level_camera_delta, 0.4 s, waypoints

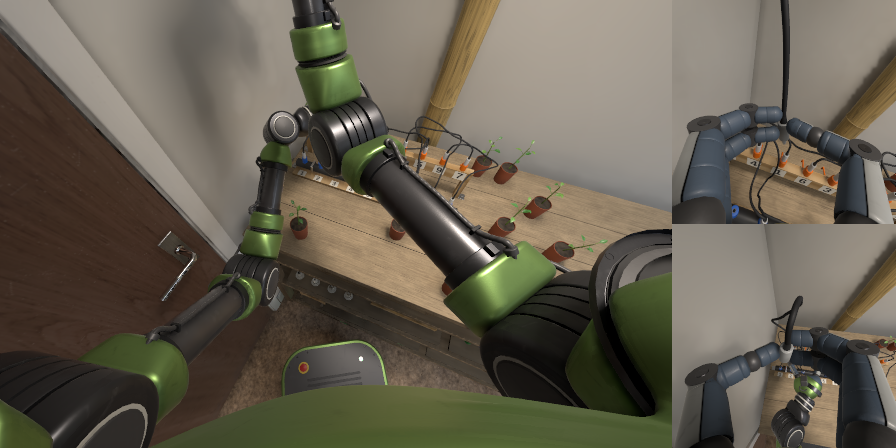R -91 124 643, 18 64 75, 98 -5 -19, 5, tips 0 -12 128, 12 10 131, -12 12 131. L -9 433 689, 23 19 96, 96 -18 -19, 5, tips 0 11 128, 12 -10 130, -12 -11 130. Base. Camera 1610, 0 86 51, 100 0 0

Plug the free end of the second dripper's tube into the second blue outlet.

R500500500500500500495t500504498i500498499m500495498 L500500500500500500495t500494497i500505498m500505498 B500500500
